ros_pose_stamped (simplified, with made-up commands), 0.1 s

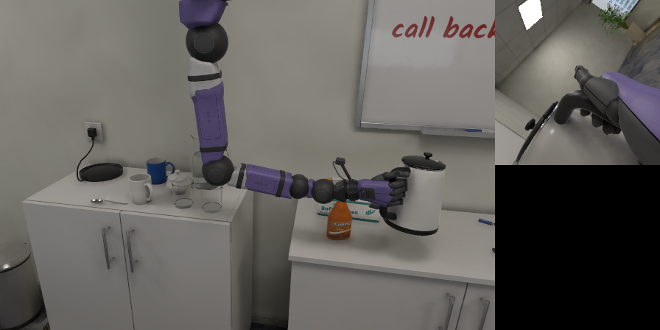R -395 -411 211, -29 -94 18, -95 31 8, 0, tips 56 99 78, 21 41 80, 5 34 73, -11 32 69, -28 40 72. Base. Camera -927 518 607, 77 -54 -35, -57 -82 1
pose: {position: {x: -0.3951, y: -0.4109, z: 0.2112}, orientation: {x: 0.401, y: -0.499, z: 0.428, w: 0.638}}
gripper: {position: 0.0000}
thumb: {thumb_x: 0.0560, thumb_y: 0.0994, thumb_z: 0.0778}
index: {index_x: 0.0213, index_y: 0.0412, index_z: 0.0804}
middle: {middle_x: 0.0046, middle_y: 0.0339, middle_z: 0.0726}
ring: {ring_x: -0.0109, ring_y: 0.0320, ring_z: 0.0687}
little: {little_x: -0.0282, little_y: 0.0403, little_z: 0.0715}
base: {forward: 0.0000, left: 0.0000, turn_left: 0.000}

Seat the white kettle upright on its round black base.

pose: {position: {x: -0.3941, y: -0.4117, z: 0.2708}, orientation: {x: 0.360, y: -0.512, z: 0.400, w: 0.670}}
thumb: {thumb_x: 0.0543, thumb_y: 0.1003, thumb_z: 0.0774}
index: {index_x: 0.0221, index_y: 0.0406, index_z: 0.0738}
middle: {middle_x: 0.0056, middle_y: 0.0350, middle_z: 0.0676}
ring: {ring_x: -0.0109, ring_y: 0.0325, ring_z: 0.0654}
little: {little_x: -0.0283, little_y: 0.0405, little_z: 0.0705}
